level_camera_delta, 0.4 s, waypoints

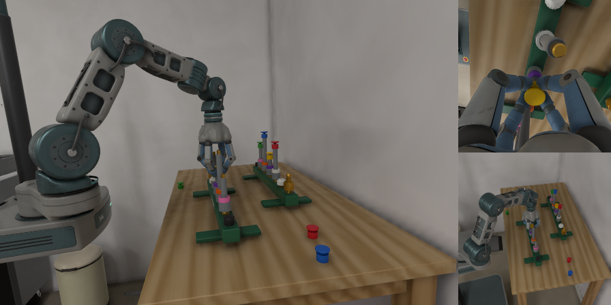R -50 188 812, 0 100 1, 93 0 -37, 16, tips 0 -17 155, 18 0 156, 0 18 156, -18 0 156. Base. Camera 1150, -1 16 99, 100 6 0

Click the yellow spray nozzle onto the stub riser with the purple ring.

R500510498500501501485t500521488i468500478m500468477r532500478 B500500500
